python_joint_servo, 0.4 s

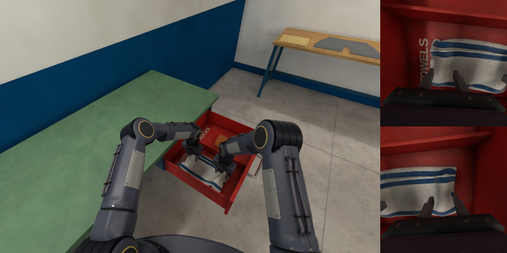R joints -16 70 -10 81 -18 34 53, 525 -76 688, 0 0 -100, -43 -90 0, 48. L joints 4 79 22 60 -53 56 12, 603 94 686, 0 0 -100, -42 -91 0, 48. Torso joints 484. Base. Camera 56 14 1500, 69 12 -71, 17 -99 0
right.servo_j([-0.274, 1.229, -0.172, 1.421, -0.321, 0.592, 0.927])
right.gripper.move(0.048)
left.servo_j([0.078, 1.381, 0.383, 1.045, -0.931, 0.978, 0.210])
left.gripper.move(0.048)
torso.move(0.484)
base.move(0.000, 0.000, 0.000)

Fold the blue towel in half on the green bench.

right.servo_j([-0.342, 1.036, -0.140, 1.455, -0.320, 0.773, 0.949])
left.servo_j([0.022, 1.197, 0.420, 1.131, -0.863, 1.103, 0.224])
base.move(0.000, 0.000, -0.001)
